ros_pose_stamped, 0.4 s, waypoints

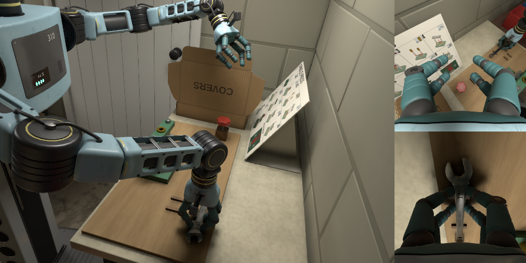R 563 -179 877, -1 0 -100, -99 16 1, 14, tips 18 -15 130, 19 16 131, -19 13 131, -19 -14 131. L 634 236 1173, 49 -59 -64, -77 -64 0, 42, tips 19 29 130, 19 -29 130, -19 -28 130, -19 28 130. Base. Camera 563 -669 1443, -4 85 -52, 99 9 7
right_pose: {position: {x: 0.5629, y: -0.1794, z: 0.8771}, orientation: {x: 0.647, y: -0.762, z: 0.000, w: 0.003}}
right_gripper: {position: 0.0143}
right_thumb: {thumb_x: 0.0184, thumb_y: -0.0148, thumb_z: 0.1302}
right_index: {index_x: 0.0186, index_y: 0.0157, index_z: 0.1309}
right_middle: {middle_x: -0.0186, middle_y: 0.0134, middle_z: 0.1309}
right_ring: {ring_x: -0.0186, ring_y: -0.0143, ring_z: 0.1307}
left_pose: {position: {x: 0.6341, y: 0.2362, z: 1.1728}, orientation: {x: 0.820, y: -0.383, z: 0.385, w: 0.181}}
left_gripper: {position: 0.0418}
left_thumb: {thumb_x: 0.0186, thumb_y: 0.0294, thumb_z: 0.1302}
left_index: {index_x: 0.0186, index_y: -0.0286, index_z: 0.1301}
left_middle: {middle_x: -0.0186, middle_y: -0.0279, middle_z: 0.1300}
left_ring: {ring_x: -0.0186, ring_y: 0.0283, ring_z: 0.1300}
base: {forward: 0.0000, left: 0.0000, turn_left: 0.000}

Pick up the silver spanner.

right_pose: {position: {x: 0.5630, y: -0.1795, z: 0.8780}, orientation: {x: 0.648, y: -0.762, z: -0.001, w: 0.002}}
right_gripper: {position: 0.0000}
right_thumb: {thumb_x: 0.0185, thumb_y: 0.0081, thumb_z: 0.1188}
right_index: {index_x: 0.0186, index_y: -0.0187, index_z: 0.1100}
right_middle: {middle_x: -0.0186, middle_y: -0.0192, middle_z: 0.1101}
right_ring: {ring_x: -0.0186, ring_y: 0.0195, ring_z: 0.1099}
left_pose: {position: {x: 0.6340, y: 0.2363, z: 1.1728}, orientation: {x: 0.820, y: -0.383, z: 0.384, w: 0.181}}
left_gripper: {position: 0.0535}
left_thumb: {thumb_x: 0.0186, thumb_y: 0.0349, thumb_z: 0.1307}
left_index: {index_x: 0.0186, index_y: -0.0349, index_z: 0.1306}
left_middle: {middle_x: -0.0186, middle_y: -0.0347, middle_z: 0.1310}
left_ring: {ring_x: -0.0186, ring_y: 0.0345, ring_z: 0.1305}
